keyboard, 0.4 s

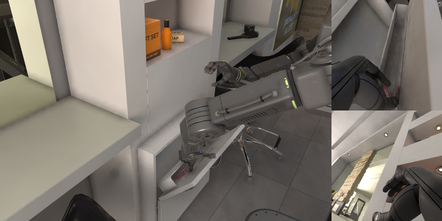R 171 428 945, -76 24 -61, -31 -95 1, 37, tips 13 14 104, 17 64 105, 3 64 105, -10 64 102, -24 66 91. L 103 800 887, 0 100 0, 5 0 -100, 12, tips 13 -22 105, 13 -56 106, 5 -37 62, -8 -34 55, -18 -33 50. Camera 1337, 0 51 86, 100 0 0

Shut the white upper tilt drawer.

R> x1 L> d29 r51 s21 q4
